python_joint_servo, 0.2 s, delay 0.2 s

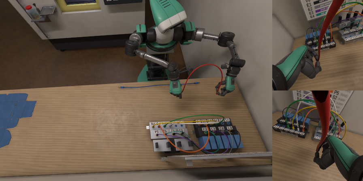R joints 131 18 -102 76 -93 61 -101, 659 43 159, 5 37 -93, 99 -15 -1, 0, tips 18 37 107, 20 53 108, 7 46 62, -10 43 55, -22 42 51. L joints 124 60 -93 81 95 -64 38, 658 299 162, 5 -37 -93, -99 -15 0, 0, tips 18 -38 107, 20 -53 108, 6 -45 62, -10 -43 56, -22 -42 51. Torso joints 155. Base. Camera 1032 -243 1003, -45 -3 -89, 4 100 -5
right.servo_j([2.282, 0.310, -1.783, 1.320, -1.616, 1.063, -1.769])
right.gripper.move(0.000)
right.move_thumb(0.018, 0.037, 0.107)
right.move_index(0.020, 0.053, 0.108)
right.move_middle(0.007, 0.046, 0.062)
right.move_ring(-0.010, 0.043, 0.055)
right.move_little(-0.022, 0.042, 0.051)
left.servo_j([2.171, 1.050, -1.616, 1.417, 1.659, -1.122, 0.666])
left.gripper.move(0.000)
left.move_thumb(0.018, -0.038, 0.107)
left.move_index(0.020, -0.053, 0.108)
left.move_middle(0.006, -0.045, 0.062)
left.move_ring(-0.010, -0.043, 0.056)
left.move_little(-0.022, -0.042, 0.051)
torso.move(0.155)
base.move(0.000, 0.000, 0.000)

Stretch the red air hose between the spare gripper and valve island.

right.servo_j([2.285, 0.311, -1.783, 1.325, -1.616, 1.065, -1.765])
right.move_thumb(0.019, 0.049, 0.100)
right.move_index(0.021, 0.042, 0.101)
right.move_ring(-0.011, 0.044, 0.055)
right.move_little(-0.021, 0.042, 0.051)
left.servo_j([2.173, 1.055, -1.615, 1.422, 1.659, -1.123, 0.667])
left.move_thumb(0.019, -0.049, 0.100)
left.move_index(0.021, -0.042, 0.102)
left.move_middle(0.006, -0.044, 0.063)
left.move_ring(-0.011, -0.042, 0.056)
left.move_little(-0.021, -0.041, 0.051)
base.move(0.050, -0.003, -0.001)
